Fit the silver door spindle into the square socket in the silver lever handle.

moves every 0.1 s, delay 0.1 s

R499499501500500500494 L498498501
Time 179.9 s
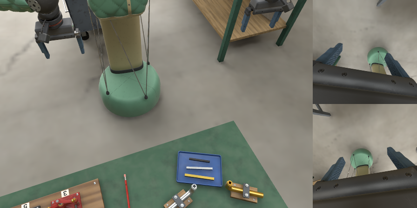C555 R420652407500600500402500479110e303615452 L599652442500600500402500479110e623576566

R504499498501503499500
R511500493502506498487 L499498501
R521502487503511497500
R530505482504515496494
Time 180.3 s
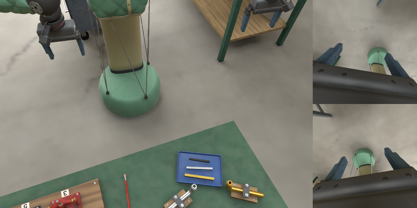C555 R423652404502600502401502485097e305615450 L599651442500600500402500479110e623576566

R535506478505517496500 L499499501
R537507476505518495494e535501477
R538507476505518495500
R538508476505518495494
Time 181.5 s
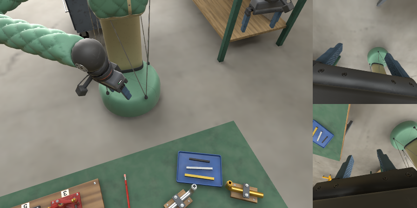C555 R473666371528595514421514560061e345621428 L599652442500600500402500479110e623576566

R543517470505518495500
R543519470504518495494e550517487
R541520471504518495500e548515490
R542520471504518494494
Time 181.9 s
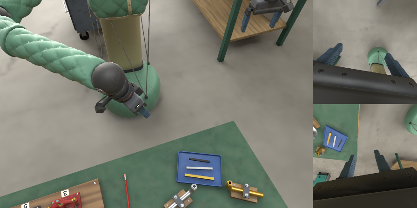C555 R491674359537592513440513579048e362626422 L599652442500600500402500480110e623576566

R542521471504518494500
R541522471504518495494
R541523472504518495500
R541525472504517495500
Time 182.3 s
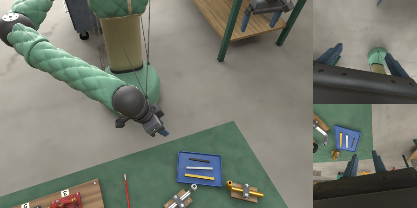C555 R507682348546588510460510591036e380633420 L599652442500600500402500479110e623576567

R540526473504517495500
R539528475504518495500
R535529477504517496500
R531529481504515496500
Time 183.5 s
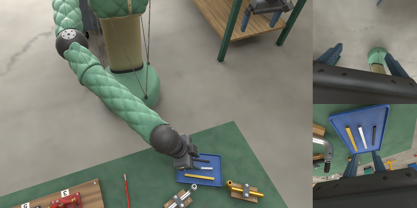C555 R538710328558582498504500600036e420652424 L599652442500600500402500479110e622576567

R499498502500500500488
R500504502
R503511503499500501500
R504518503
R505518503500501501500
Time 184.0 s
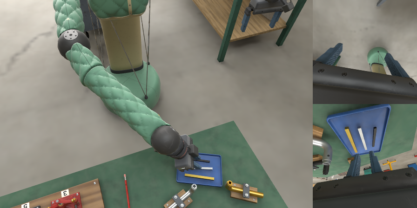C555 R540713329557582498504500600024e423654424 L599652442500600500402500479110e622576567

R506520503500500501500
R505517504
R503513504
R501508503
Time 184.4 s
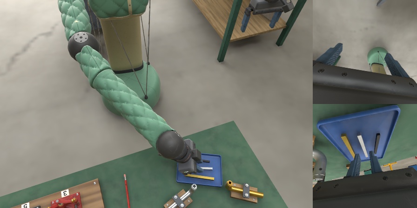C555 R543722329556583498503500600024e430658427 L599652442500600500402500480110e622576566

R500504504
R499502504
hold
hold
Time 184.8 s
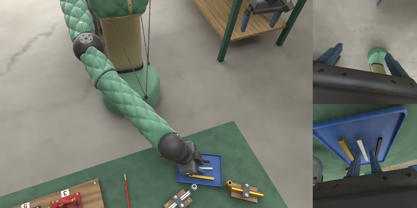C555 R544725328556583498504500600024e433660429 L599652442500600500402500479110e622576567

R496497504500501501500
hold
hold
R497497504499500500476
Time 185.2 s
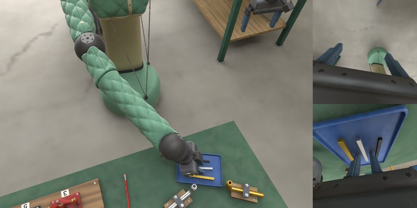C555 R544725329555583498504500600024e434660429 L599652442500600500402500479110e622576567

hold
hold
hold
hold
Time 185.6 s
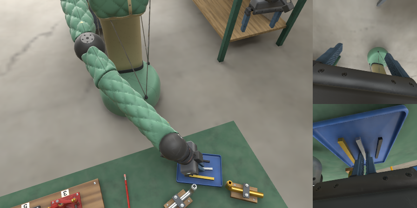C555 R544725329555583497504500600007e434660429 L599652442500600500402500480110e622576566

hold
R496487504499499500500
R496478504498497501500
R496474503493493503500
R498478504489490505500
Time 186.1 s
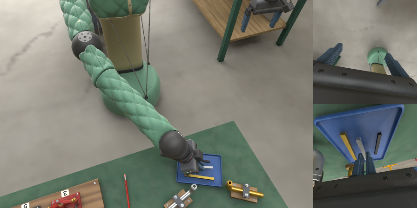C555 R544720328554584497501502600007e432658428 L599652442500600500402500479110e622576567

R498478503487488506500
R498481503488487507500
R497481501487487507500
R497482501487487506500
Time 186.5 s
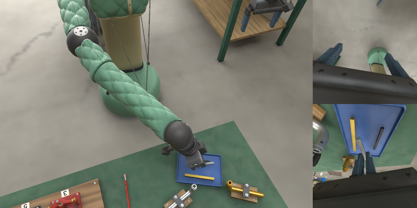C555 R544713329547588491482519596007e430651427 L599652442500600500402500479110e622576567

R496482500487487506500
R497482501487487507500
R497484501487487507500
R497484500487487507500
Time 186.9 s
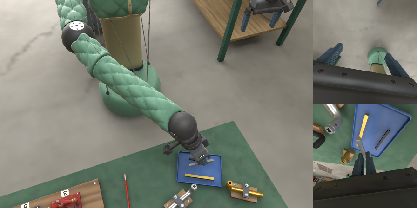C555 R543707328541589483463534586007e428645425 L599652442500600500402500479110e622576567

R496485499487487506500
R496485498487487506500
R495485498487487506500e511494503
R496486498487487507500e512494504 Le499500489
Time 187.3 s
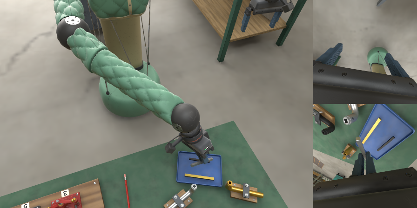C555 R542701327537589474444544570007e425640425 L599652442500600500402500479110e622576567

R496486497487488507500
R496486497487487507500
R495490497487487506500
R495488496487487506500
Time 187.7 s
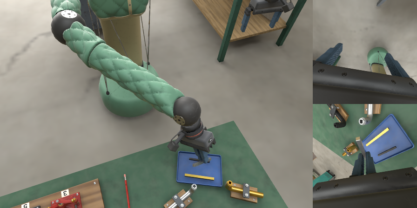C555 R541697325534587464428549549007e423634424 L599652442500600500402500480110e622576566

R494489495487487507500
R494490495487487507500
R495490495487487506500
R495490495487487506500
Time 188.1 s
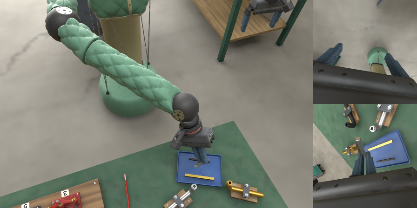C555 R540694323534582455416548525007e419630424 L599652442500600500402500479110e622576566

R494492495487487507500
R494493494487487507500
R494493493487487506500
R493493493487487506500
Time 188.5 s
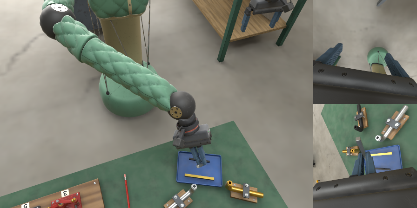C555 R538691320535577447410543503007e416627423 L599652442500600500402500479110e622576566

R493494492487487506500
R494495492487487506500
R494497492487487507500
R493497492486487507500
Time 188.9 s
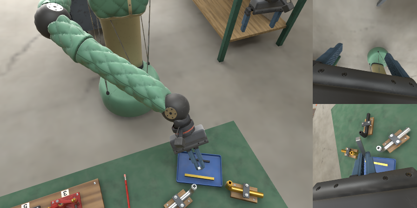C555 R536690316540569440408532475007e412626423 L599652442500600500402500479110e622576566

R493498492487487506500
R493500492487488506500
R494502493488489506500
R495502494489489506500
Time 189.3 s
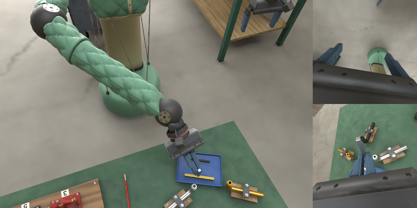C555 R534690312545562435412516454007e409626422 L599652442500600500402500479110e622576566

R495502495491491505500
R495503496492492504500
R496503498494494502500
R496504499495495502500
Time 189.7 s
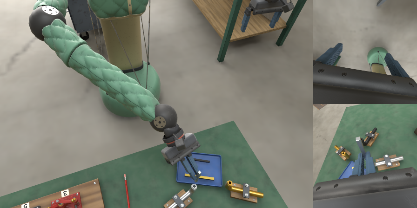C555 R533692309549557434419504442007e408627422 L599652442500600500402500479110e622576567

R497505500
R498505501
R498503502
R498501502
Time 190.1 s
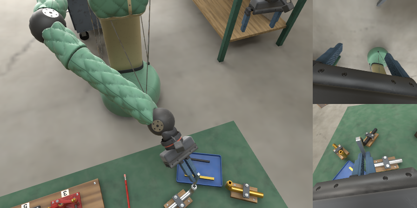C555 R532695308551555434421501439007e407629421 L599652442500600500402500480110e622576567

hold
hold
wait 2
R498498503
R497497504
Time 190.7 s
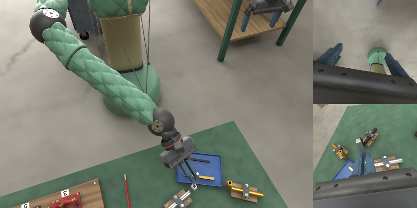C555 R532695308551555434420501439007e407630421 L599652442500600500402500480110e622576567

hold
hold
hold
R500499502
R501499500499499500500
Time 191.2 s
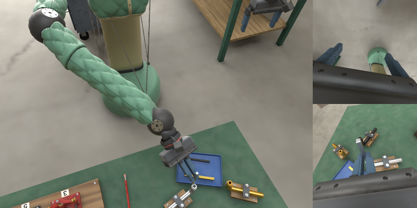C555 R532695308551555434420501439007e407629421 L599652442500600500402500479110e622576567

R502500500
R501501500
R500501500
R498501501
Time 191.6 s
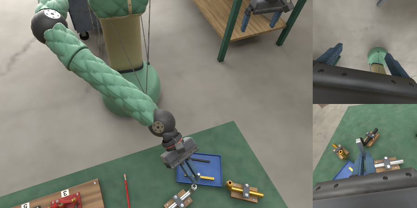C555 R533696307551555434421500439007e408631421 L599652442500600500402500479110e622576567

hold
hold
hold
R498499502
R498502502500501501500
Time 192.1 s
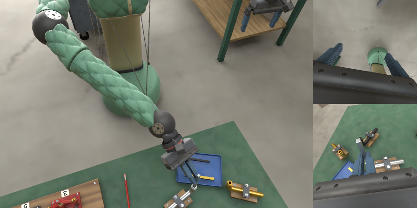C555 R533696307551555434421500439007e409631421 L599652442500600500402500480110e622576567

R499504502
R499504502
R498504502
R498504503
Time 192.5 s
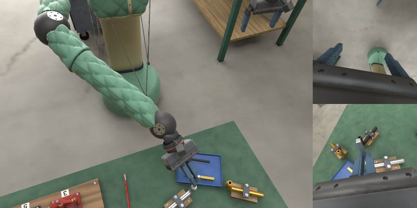C555 R533698307550556434421500439007e410632422 L599652442500600500402500479110e622576567

R498504503
R498504503
R498504503
R498504503
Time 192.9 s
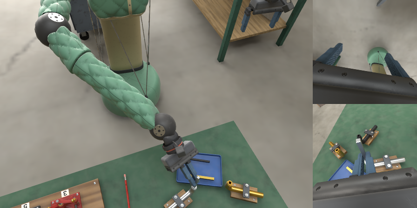C555 R533700307550555434421500439007e410634421 L599652442500600500402500480110e622576567

R498504503
R498504503
R498504503
R498504503
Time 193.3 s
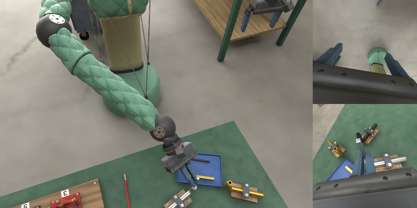C555 R533703307550555434421500439007e410635421 L599652442500600500402500479110e622576567

R498504503
R498504503
R498503503
R498502503
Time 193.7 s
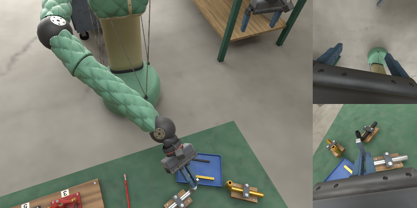C555 R533705307550555434421500439007e411637421 L599652442500600500402500479110e622576567

R498503503
R498504503
R498506503
R498507503
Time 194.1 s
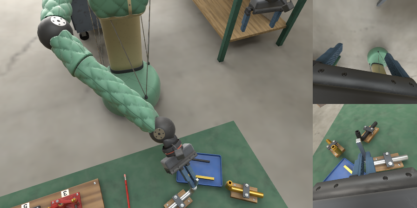C555 R533706307551555433421500439007e411637421 L599652443500600500402500479110e622576566

R498500502500500500500
hold
hold
hold
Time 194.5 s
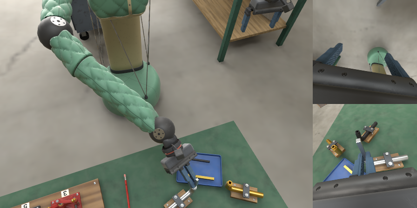C555 R533706307551554433421500439007e411638421 L599652442500600500402500479110e622576566

hold
hold
R498500502500500501523
R498500503
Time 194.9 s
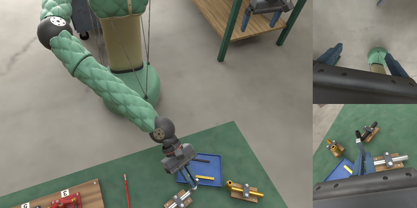C555 R533706307551555434421500439007e410637421 L599652442500600500402500479110e622576566

hold
hold
R498497503500500500520
R495492508
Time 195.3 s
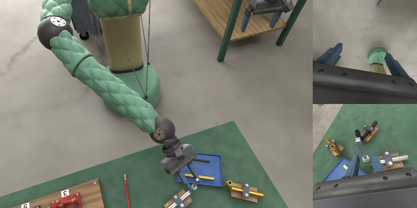C555 R533706307551555434421499439030e411637421 L599652442500600500402500480110e622576566

R490484514500500500520
R483474521
R478467527500501499521
R477465529
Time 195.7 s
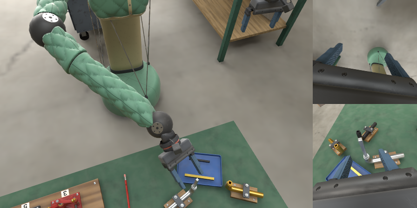C555 R530701311550555434421499439070e403632421 L599652442500600500402500480110e622576567

R478468527500500500520
R482473523
R487481517
R493489511
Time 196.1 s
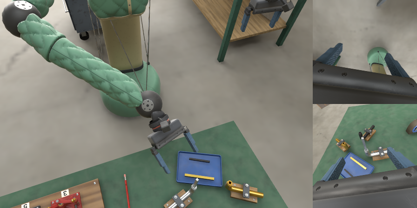C555 R521688322550554433420499440110e388621421 L599651443500600500402500479110e622576567

R496495505 L499499501
hold
hold
hold
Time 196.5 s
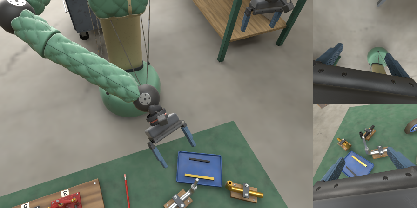C555 R520685324550555433420499439110e385619421 L599652442500600500402500480110e622576566

R498498501
hold
L499498501
hold
hold
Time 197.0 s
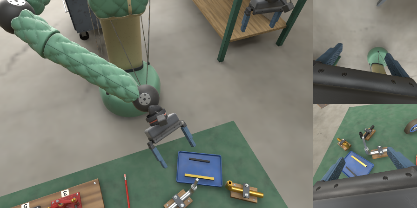C555 R520685324550555433420499439110e385619421 L599652442500600500402500479110e622576567

hold
hold
hold
hold
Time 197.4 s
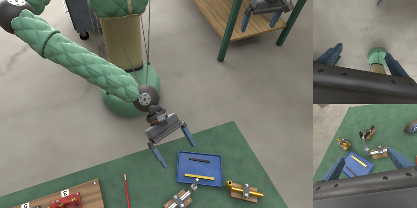C555 R520685324550555433420499439110e385619421 L599652442500600500402500479110e622576566

hold
